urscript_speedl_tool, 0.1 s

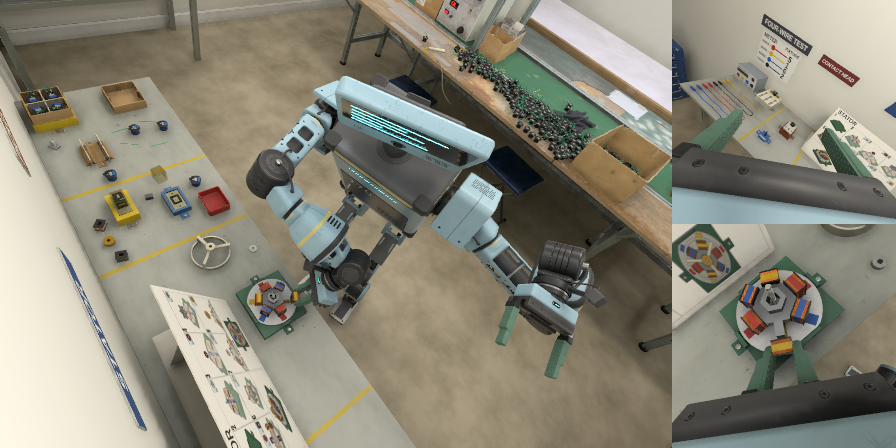R 114 928 407, -54 84 -8, -16 0 99, 25. L 503 581 184, -43 32 -84, -90 -22 38, 110. Base. Camera 968, 19 79 58, 97 -23 0

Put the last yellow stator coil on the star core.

speedl(in_tool([0.024, -0.005, 0.021, 0.00, 0.00, 0.00]), a=5) # right
rq_move(255) # right
speedl(in_tool([0.000, 0.000, 0.000, 0.00, 0.00, 0.00]), a=5) # left
rq_move(0) # left
set_base([0.000, 0.000, 0.00])
